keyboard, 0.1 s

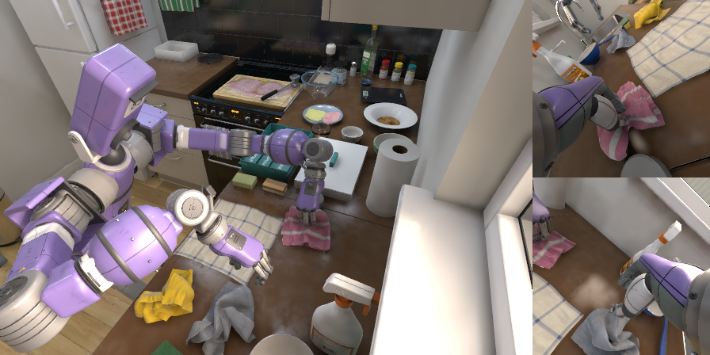R -67 611 381, 0 100 0, 96 0 -29, 42, tips 15 19 124, 21 75 126, 4 75 125, -13 76 121. L 92 729 623, 6 100 -5, 35 2 93, 2, tips 16 -37 125, 21 -54 126, 5 -55 124, -12 -49 122. Base. Camera 754, -3 66 75, 100 5 0

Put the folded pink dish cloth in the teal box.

R> x1 L> a1 r11 s2 x2
